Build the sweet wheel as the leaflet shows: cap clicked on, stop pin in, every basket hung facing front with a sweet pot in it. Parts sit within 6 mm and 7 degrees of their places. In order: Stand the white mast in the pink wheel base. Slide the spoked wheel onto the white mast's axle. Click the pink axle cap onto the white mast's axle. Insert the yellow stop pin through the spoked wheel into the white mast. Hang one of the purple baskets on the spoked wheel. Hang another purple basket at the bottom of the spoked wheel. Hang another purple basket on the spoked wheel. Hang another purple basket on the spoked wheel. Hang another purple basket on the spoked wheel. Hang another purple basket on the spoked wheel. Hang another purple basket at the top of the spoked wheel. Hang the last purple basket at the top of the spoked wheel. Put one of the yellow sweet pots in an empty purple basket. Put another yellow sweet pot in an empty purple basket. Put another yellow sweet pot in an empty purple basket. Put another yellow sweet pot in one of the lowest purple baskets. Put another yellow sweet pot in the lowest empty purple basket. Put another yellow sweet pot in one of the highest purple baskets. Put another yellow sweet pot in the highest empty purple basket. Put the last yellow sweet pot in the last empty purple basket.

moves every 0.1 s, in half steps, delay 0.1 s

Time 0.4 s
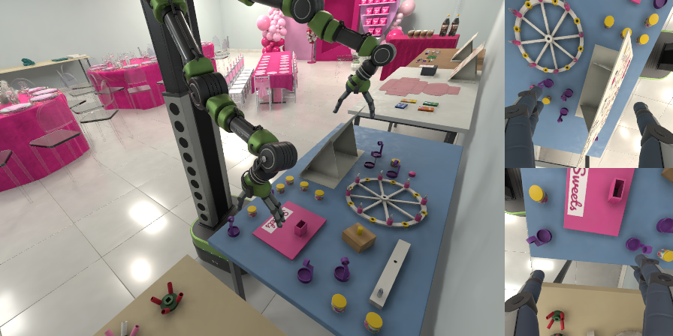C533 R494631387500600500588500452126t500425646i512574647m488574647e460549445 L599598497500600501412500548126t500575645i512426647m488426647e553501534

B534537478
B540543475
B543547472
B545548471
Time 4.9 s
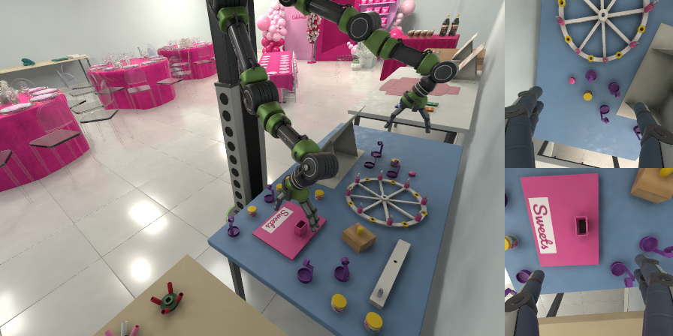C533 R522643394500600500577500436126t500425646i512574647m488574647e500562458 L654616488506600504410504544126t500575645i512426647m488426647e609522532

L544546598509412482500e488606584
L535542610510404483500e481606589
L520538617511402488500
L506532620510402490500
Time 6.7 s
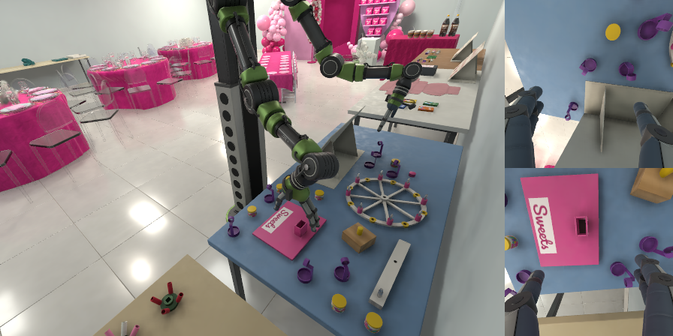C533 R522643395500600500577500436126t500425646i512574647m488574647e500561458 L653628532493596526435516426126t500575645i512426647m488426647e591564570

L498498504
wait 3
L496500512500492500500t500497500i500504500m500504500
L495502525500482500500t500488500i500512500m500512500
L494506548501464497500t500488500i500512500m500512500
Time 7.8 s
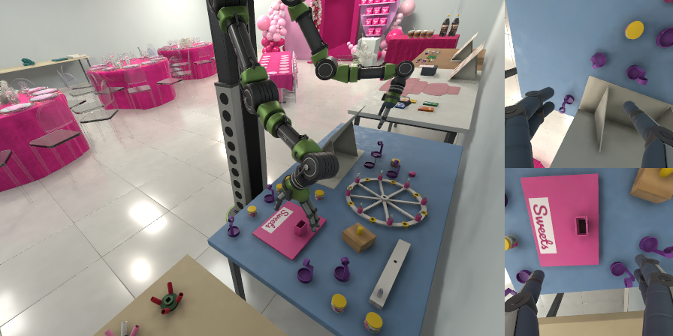C533 R522643395500600500577500436126t500425646i512574647m488574647e500561458 L652629542488596524458517411096t500558646i512444647m488444647e586568576

L486514592498424497500t500489500i500511500m500511500
L482514590496424498500t500489500i500511500m500511500
L478516588496424501500t500489500i500510500m500510500
L473518587496424501500t500494500i500504500m500504500
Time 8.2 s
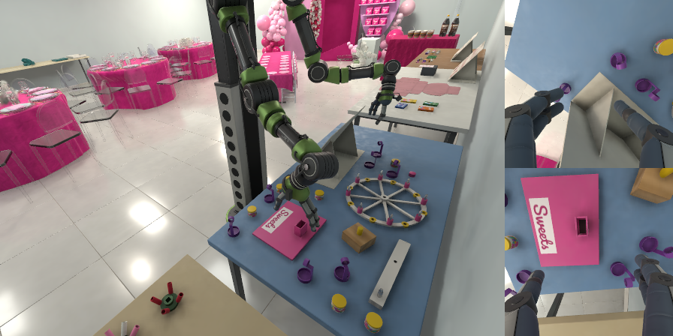C533 R522643395500600500577500436126t500425646i512574647m488574647e500561458 L650631556482597516497516401070t500544646i512457647m488457647e578573584

L467522589494426502500t500498500i500502500m500502500
L451532595494428499500t500494499i500505499m500505499
L434542602494434495500t500487497i500511498m500511498
L414556604495450486500t500497500i500502500m500502500
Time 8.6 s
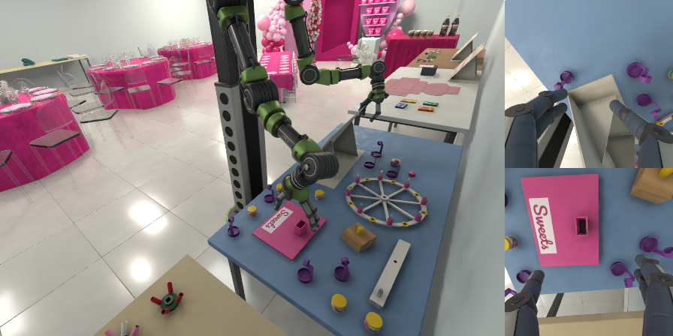C533 R522643395500600500577500436126t500425646i512574647m488574647e500561458 L645635569477597504535512407057t500537645i512463646m488463646e567576590

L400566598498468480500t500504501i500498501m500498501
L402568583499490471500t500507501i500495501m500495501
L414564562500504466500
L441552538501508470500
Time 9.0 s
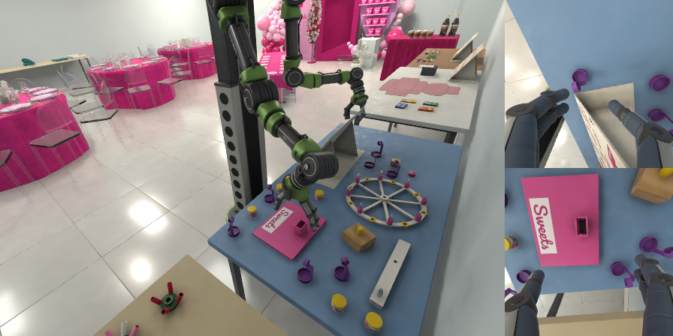C533 R522643395500600500577500436126t500425646i512574647m488574647e500561458 L631645584488599499551505414057t500538646i512463647m488463647e546579592

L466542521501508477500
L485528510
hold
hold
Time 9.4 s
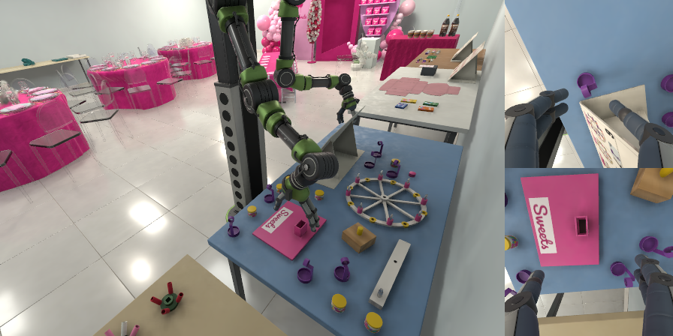C533 R522643395500600500577500436126t500425646i512574647m488574647e500561457 L626651587499600500548500412059t500538645i512463647m488463647e534578591

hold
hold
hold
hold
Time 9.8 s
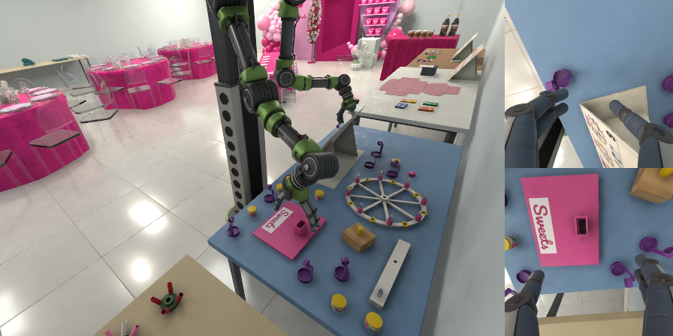C533 R522643395500600500577500436126t500425646i512574647m488574647e500561458 L626652587500600500548500412059t500538645i512463647m488463647e534578590

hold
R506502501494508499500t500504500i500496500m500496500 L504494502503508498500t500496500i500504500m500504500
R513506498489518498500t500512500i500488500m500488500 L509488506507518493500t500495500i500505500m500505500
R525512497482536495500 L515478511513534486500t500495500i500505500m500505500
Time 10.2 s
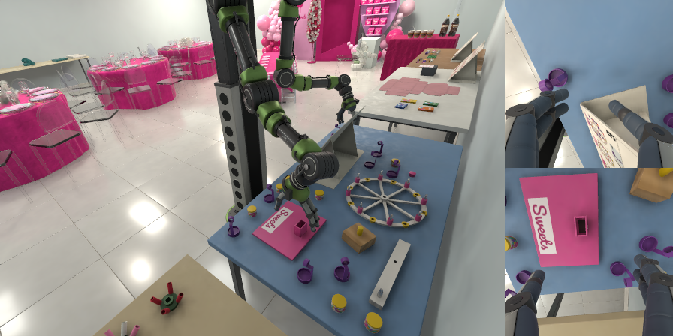C533 R523643394500600499576499435126t500428646i512571647m488571647e500561458 L626651587500600500547500412056t500537645i512464647m488464647e534578590

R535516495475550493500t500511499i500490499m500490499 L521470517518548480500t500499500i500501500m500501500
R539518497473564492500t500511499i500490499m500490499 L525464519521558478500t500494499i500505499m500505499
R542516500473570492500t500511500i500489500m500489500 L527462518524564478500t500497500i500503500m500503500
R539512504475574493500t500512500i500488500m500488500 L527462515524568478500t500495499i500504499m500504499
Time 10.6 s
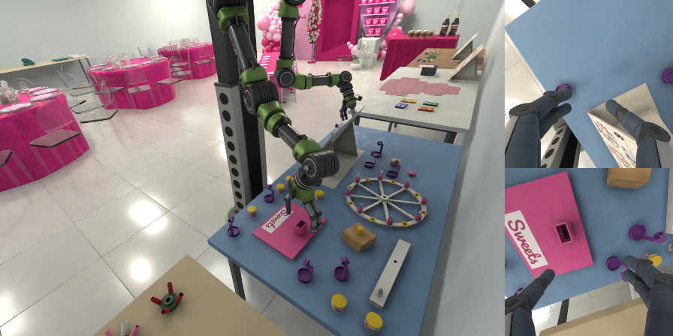C533 R528646393501599487557488419096t500443645i512556646m488556646e500562460 L629647590511599508524505403046t500532645i512469646m488469646e534578591

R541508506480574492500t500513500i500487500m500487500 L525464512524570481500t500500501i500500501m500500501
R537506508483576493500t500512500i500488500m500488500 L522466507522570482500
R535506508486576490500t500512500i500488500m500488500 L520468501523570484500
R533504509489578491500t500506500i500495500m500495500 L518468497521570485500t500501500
